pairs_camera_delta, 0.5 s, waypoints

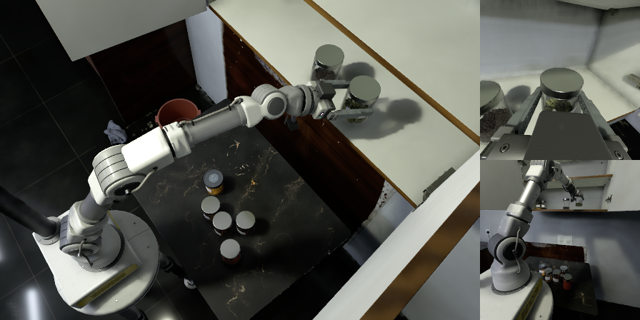R 285 -147 924, 92 -9 38, 27 86 -44, 71. Camera 1494, -2 -45 -89

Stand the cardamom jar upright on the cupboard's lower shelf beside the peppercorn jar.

position x=+36 y=-5 z=+16 rotation rx=-0.1 ry=+0.4 rz=-0.3 grip=-10
